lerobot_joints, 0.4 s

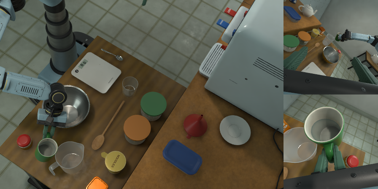R joints 90 75 -116 105 -136 83 93, 403 -560 215, 14 -64 -76, -79 -53 30, 14. L joints 36 23 -8 130 -98 86 15, 388 77 478, 27 -90 -35, -82 -40 40, 110. Torso joints 310. Camera 859 -812 1587, -16 42 -89, 84 53 10
{"right_j1.pos": 89.9, "right_j2.pos": 74.7, "right_j3.pos": -116.1, "right_j4.pos": 104.9, "right_j5.pos": -135.7, "right_j6.pos": 82.7, "right_j7.pos": 93.0, "right_grip.pos": 13, "left_j1.pos": 36.2, "left_j2.pos": 23.1, "left_j3.pos": -8.0, "left_j4.pos": 130.2, "left_j5.pos": -97.8, "left_j6.pos": 85.7, "left_j7.pos": 15.3, "left_grip.pos": 100, "t1.pos": 309.8}

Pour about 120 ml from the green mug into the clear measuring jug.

{"right_j1.pos": 89.5, "right_j2.pos": 64.8, "right_j3.pos": -120.9, "right_j4.pos": 97.3, "right_j5.pos": -132.6, "right_j6.pos": 90.4, "right_j7.pos": 89.8, "right_grip.pos": 0, "left_j1.pos": 36.3, "left_j2.pos": 23.1, "left_j3.pos": -7.9, "left_j4.pos": 130.3, "left_j5.pos": -97.7, "left_j6.pos": 85.8, "left_j7.pos": 15.4, "left_grip.pos": 100, "t1.pos": 309.6}
